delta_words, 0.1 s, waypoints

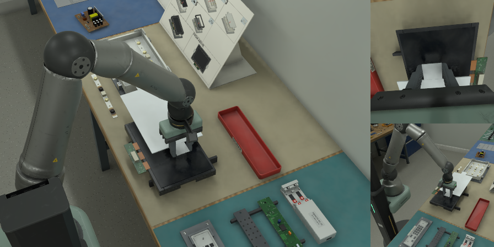R -11 1133 933, 0 100 -1, -90 0 -43, 39. Base. Camera 1220, 0 74 67, 100 0 0

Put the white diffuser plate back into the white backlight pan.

R left 30 away 90 tipaway 1 close 4 B500500500
